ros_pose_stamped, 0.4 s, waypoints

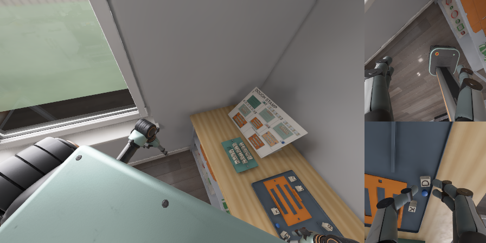R 220 -489 64, 0 0 -100, -81 58 0, 29, tips 0 -23 146, 12 22 147, -12 22 147. L 322 290 154, 0 0 -100, 0 -100 0, 126, tips 0 75 145, 12 -74 147, -12 -74 147. Base. Camera 119 27 844, 54 23 -81, 39 -92 0
right_pose: {position: {x: 0.2199, y: -0.4894, z: 0.0644}, orientation: {x: -0.456, y: 0.890, z: 0.002, w: 0.000}}
right_gripper: {position: 0.0288}
right_thumb: {thumb_x: 0.0000, thumb_y: -0.0235, thumb_z: 0.1455}
right_index: {index_x: 0.0115, index_y: 0.0224, index_z: 0.1469}
right_middle: {middle_x: -0.0115, middle_y: 0.0223, middle_z: 0.1466}
left_pose: {position: {x: 0.3216, y: 0.2896, z: 0.1542}, orientation: {x: 1.000, y: 0.000, z: -0.001, w: 0.000}}
left_gripper: {position: 0.1261}
left_thumb: {thumb_x: 0.0000, thumb_y: 0.0751, thumb_z: 0.1455}
left_index: {index_x: 0.0115, index_y: -0.0741, index_z: 0.1465}
left_middle: {middle_x: -0.0115, middle_y: -0.0741, middle_z: 0.1465}
base: {forward: 0.0000, left: 0.0000, turn_left: 0.000}

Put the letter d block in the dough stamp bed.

right_pose: {position: {x: 0.2204, y: -0.4886, z: 0.0331}, orientation: {x: -0.458, y: 0.889, z: 0.002, w: 0.000}}
right_thumb: {thumb_x: 0.0000, thumb_y: -0.0228, thumb_z: 0.1455}
right_index: {index_x: 0.0115, index_y: 0.0219, index_z: 0.1468}
right_middle: {middle_x: -0.0115, middle_y: 0.0219, middle_z: 0.1465}
left_pose: {position: {x: 0.3215, y: 0.2899, z: 0.1542}, orientation: {x: 1.000, y: 0.000, z: -0.001, w: 0.001}}
base: {forward: 0.0001, left: 0.0001, turn_left: 0.000}
